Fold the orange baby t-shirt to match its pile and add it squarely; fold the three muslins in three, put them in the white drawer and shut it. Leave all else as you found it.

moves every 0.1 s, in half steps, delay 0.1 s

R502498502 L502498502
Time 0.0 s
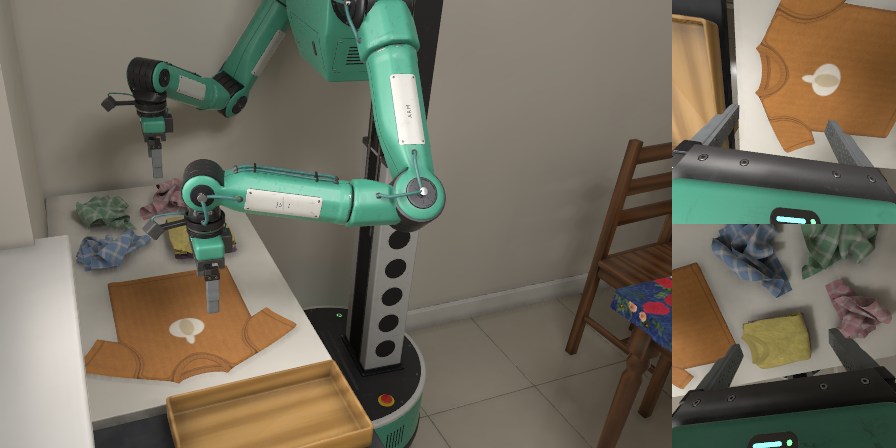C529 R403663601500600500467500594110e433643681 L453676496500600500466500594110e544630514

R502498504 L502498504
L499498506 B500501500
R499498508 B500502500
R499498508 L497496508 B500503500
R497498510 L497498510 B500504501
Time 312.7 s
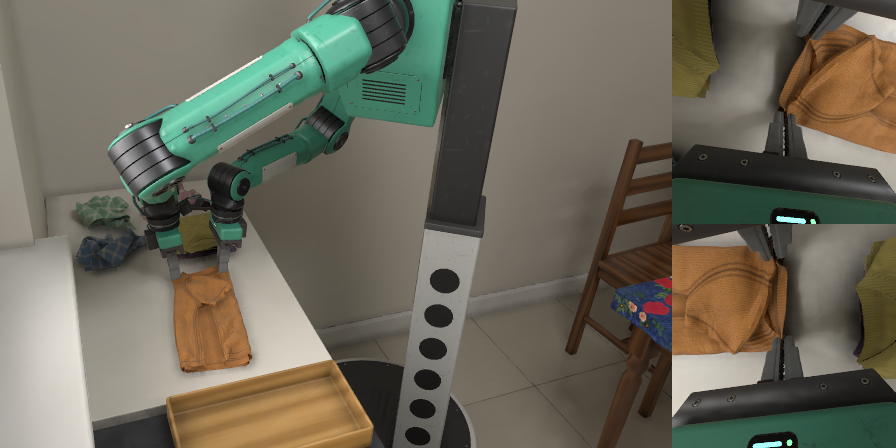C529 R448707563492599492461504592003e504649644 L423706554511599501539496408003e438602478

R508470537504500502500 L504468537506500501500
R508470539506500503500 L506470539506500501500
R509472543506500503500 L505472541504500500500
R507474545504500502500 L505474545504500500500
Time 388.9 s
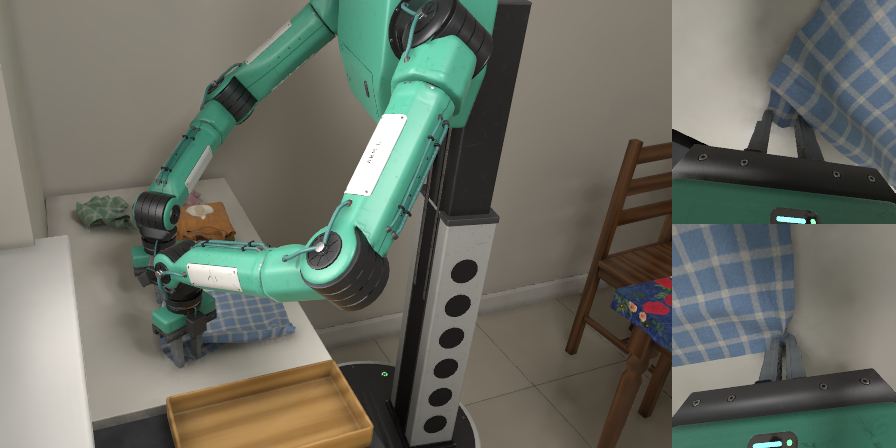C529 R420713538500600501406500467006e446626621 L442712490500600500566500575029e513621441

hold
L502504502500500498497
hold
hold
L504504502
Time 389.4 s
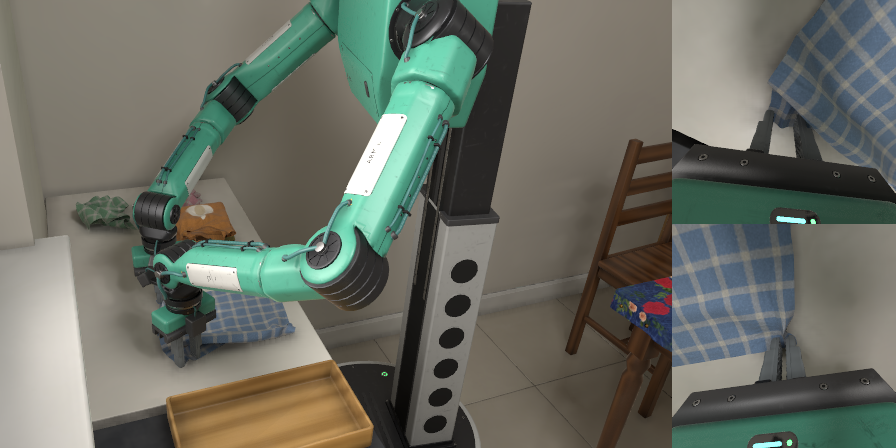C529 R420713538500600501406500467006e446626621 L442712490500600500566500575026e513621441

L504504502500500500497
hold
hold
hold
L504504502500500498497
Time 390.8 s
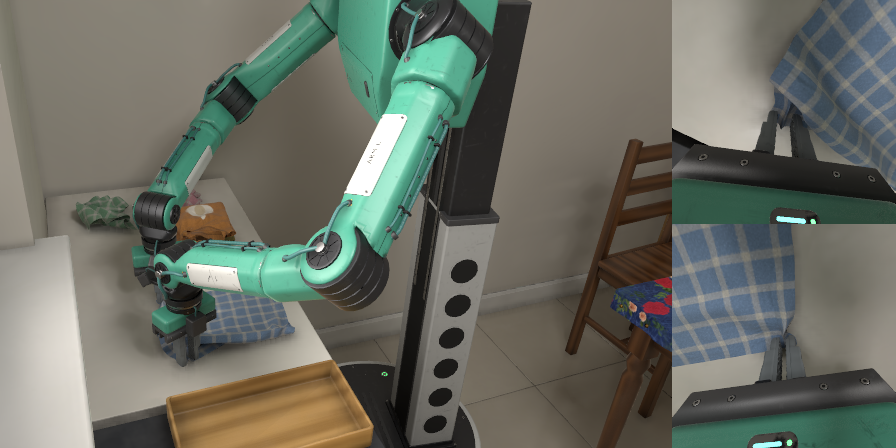C529 R420713538500600501406500467006e446626621 L442712490500600500566500575017e513621441

hold
hold
L504504500500500500497
hold
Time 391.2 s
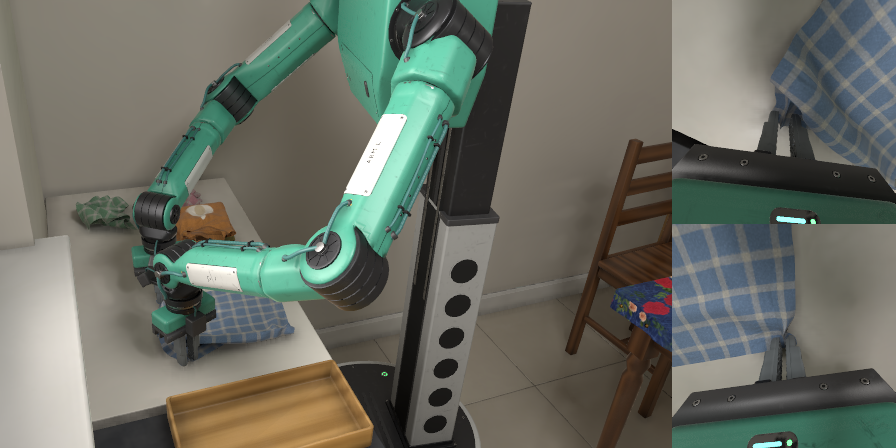C529 R420713538500600501406500467006e446626621 L442712490500600500566500575012e513621441

hold
hold
L504504502500500498497
hold
hold
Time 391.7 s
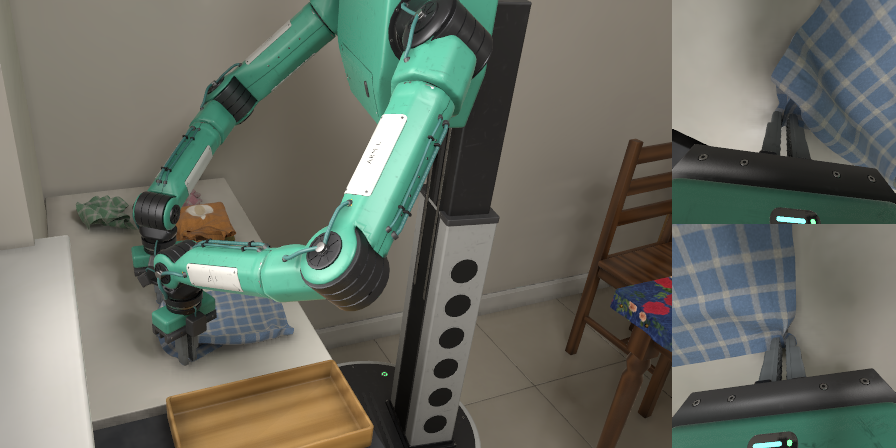C529 R420713538500600501406500467006e446626621 L442712490500600500566500575008e513621441

hold
L502504502500500500497
hold
L504504500500500500506
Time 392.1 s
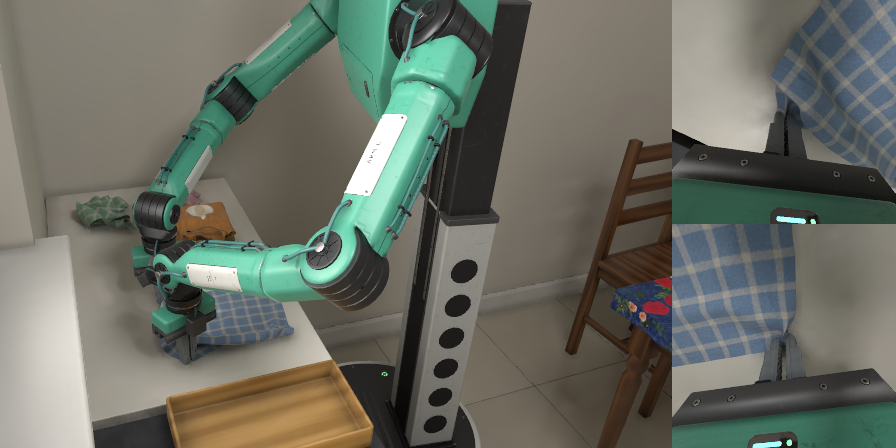C529 R420713538500600501406500467006e446626621 L442712490500600500566500575002e513621441

hold
L502504502500500500503
L502504502500500498497
hold
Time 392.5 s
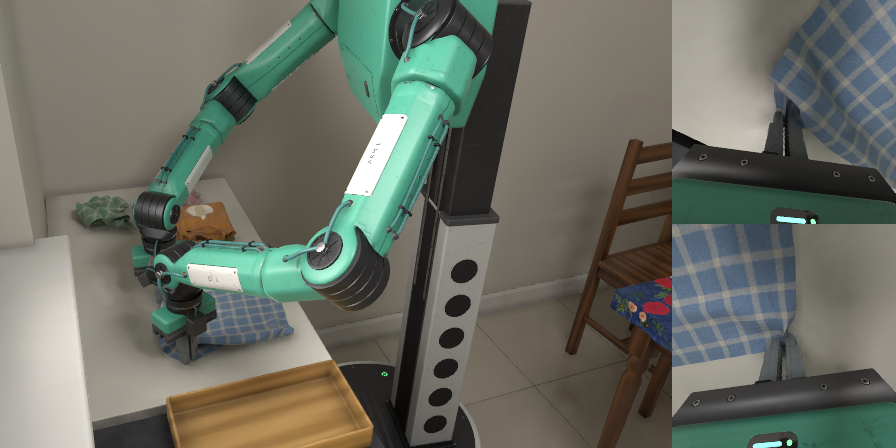C529 R420713538500600500406500467006e446626621 L442712490500600500566500575002e514621441

L502504500500500500504
L504504502500500500495
hold
hold
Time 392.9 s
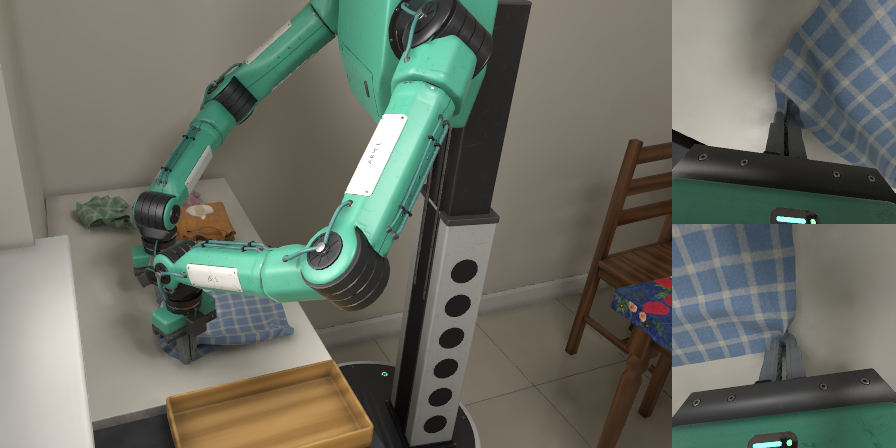C529 R420713538500600500406500467006e446626621 L442712490500600500566500575002e513621441

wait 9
R502500502 L502500500
R502494502 L502498500500502500500
R502490502498500502500 L502494500498504500500
R500488504 L502490502498504500500
R502488504 L502488502
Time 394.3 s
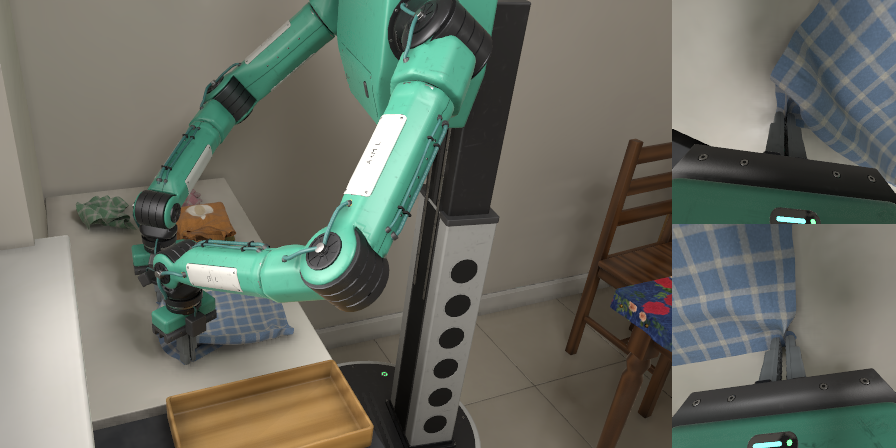C529 R420712538500600500406500466006e446626622 L442711490500600500567500574002e513621441

R502486502500498500500 L502486502500504500500
R502478502 L500478500500512500500
R502466504500496500500 L500466498500518500500
R503460506500496500500 L500460498500520500500
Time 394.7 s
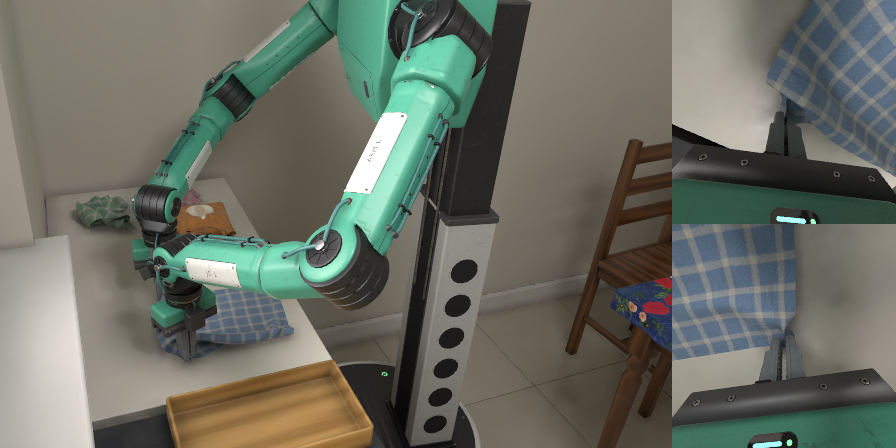C529 R420708538500600500406500465006e445625623 L442708489500600500572500570002e513620439

R503460506500496500500 L502460500500522500500
R503462506500494500500 L502462498500524500500
R504464504 L502464498500522500500
R504476504 L502476500
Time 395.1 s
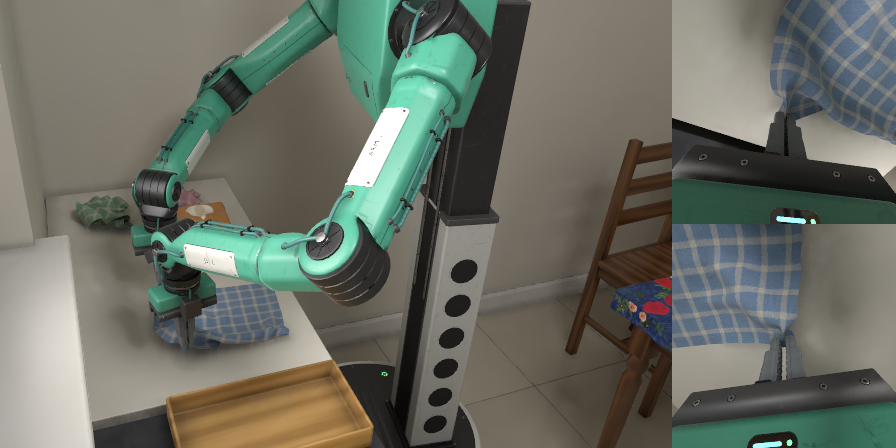C529 R421700539499600500408499462006e442623626 L442700489500600499582500557002e513615436

L500490502500504500500
hold
hold
hold
hold
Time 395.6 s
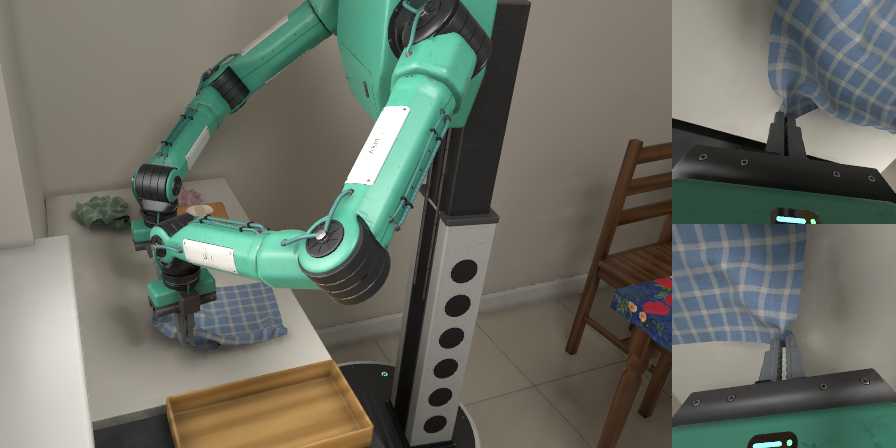C529 R421698539500600500408500462006e442622627 L442698489500600500584500554002e513614435

R496476502498498502500 L498476500500506502500
R492454503498498504500 L494452499498510504500
R490442503498500504500 L490440499498512504500
R492446503498500504500 L492444499498512504500
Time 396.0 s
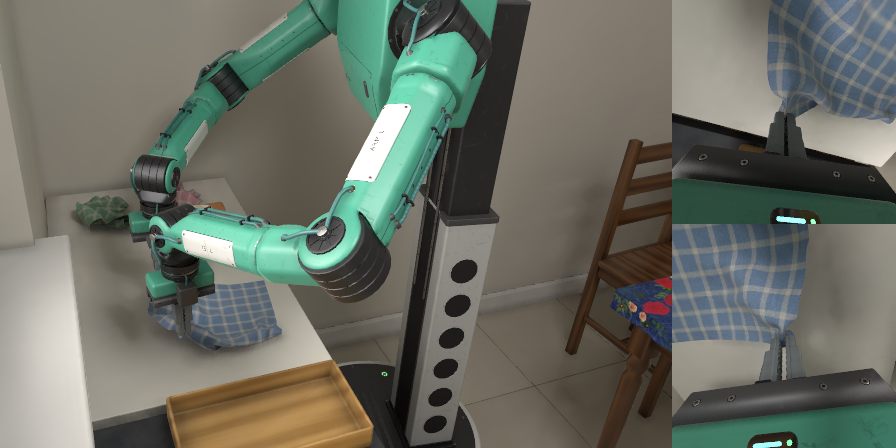C529 R419692540498600499408498461006e440620629 L441692488499600499586502550002e513612434

R489444505498500504500 L490444499498512504500
R489446505500500504500 L492444499498512504500
R490444503500500504500e481474506 L490442499499512506500
R490444503498500504500e481472506 L490444497499512506500
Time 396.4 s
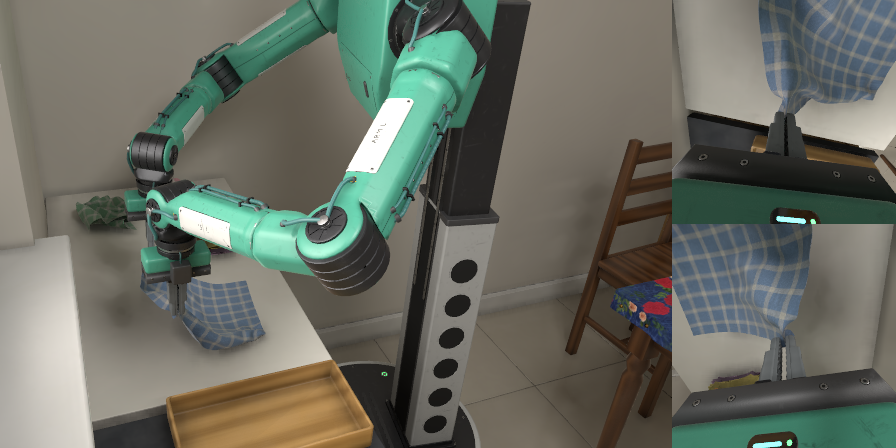C529 R417681540495600498408495461006e437616631 L439680488495600498590505542002e512607431

R486442500498500504500 L486444496497508506500
R482444498497500506500 L482442496498502504500
R480444496497500506500 L481442494498500504500
R481444494497500506500 L481444494497500506500e485474494
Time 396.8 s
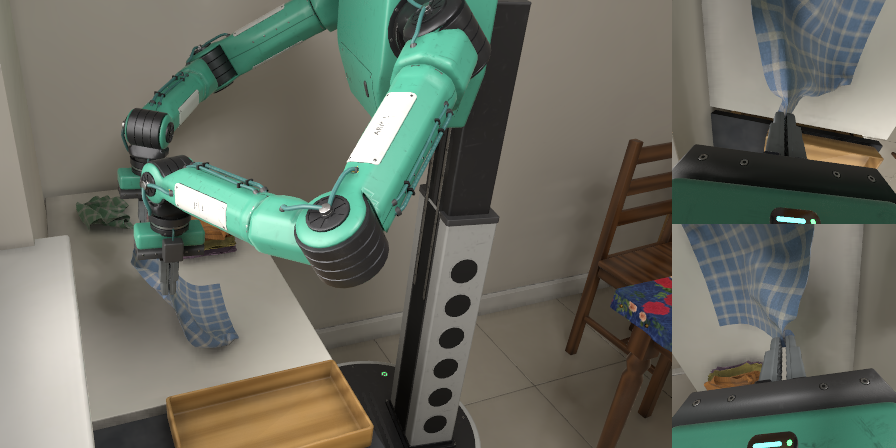C529 R413669539492600496408491461006e434611633 L436668486492600497592509539002e511602428

R481442494 L479444493497500506500
R480442496498500504500 L481442494497500506500
R478442495497500506500 L481442494497500506500
R480444496497500506500 L480442496497500506500
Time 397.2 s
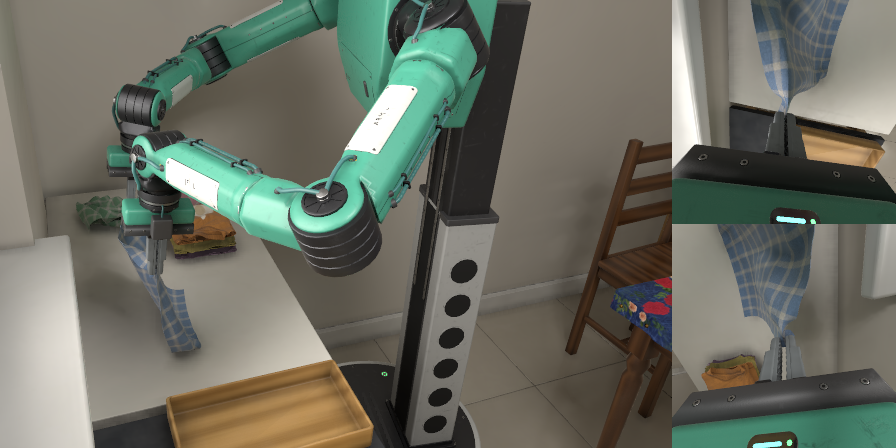C529 R409657538488599494409487461006e431606632 L431657485488599495591513538002e509597427

R481444494497500506500 L481444494498500504500
R482446496497500506500 L481446494497500506500
R490466499 L488466497
R498488502
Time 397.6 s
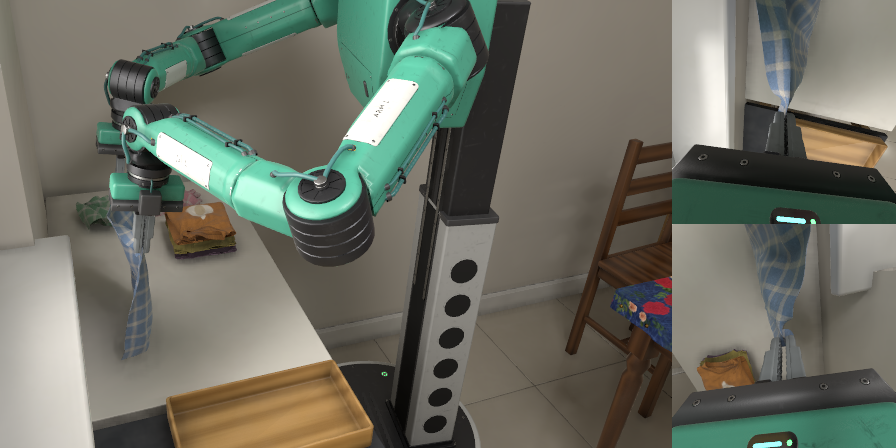C529 R404646536484598493409483462006e428600631 L427646483484598494591517538002e507593426

hold
L502498504
R502498502
hold
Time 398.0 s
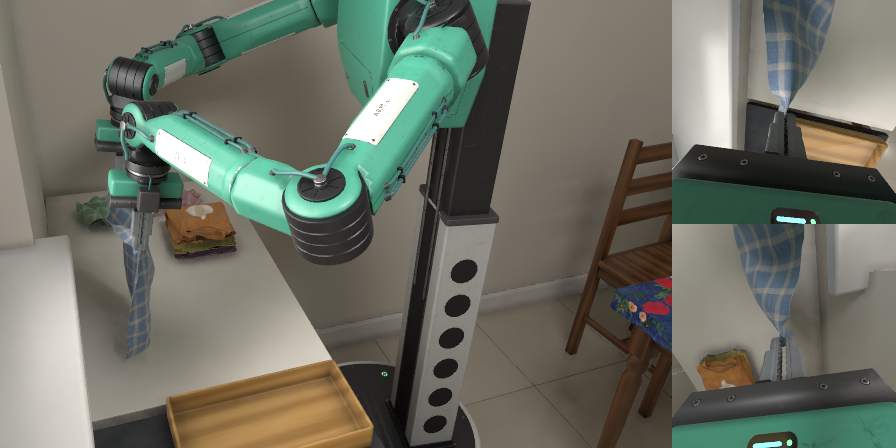C529 R404646536484599493409483462006e428600631 L427645483484598493591517538002e507593426

hold
hold
hold
hold
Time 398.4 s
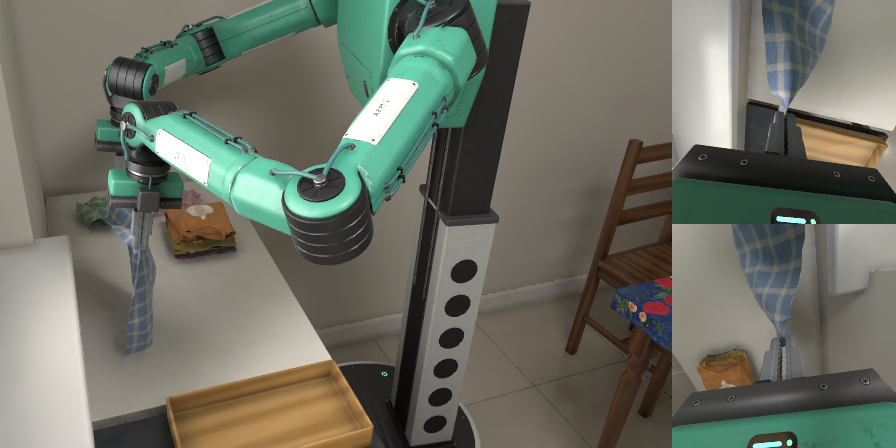C529 R404646536484599493409483462006e428600631 L427645483484598493591517538002e507593426

hold
hold
R511512507 L511510505
R521524512 L523524507
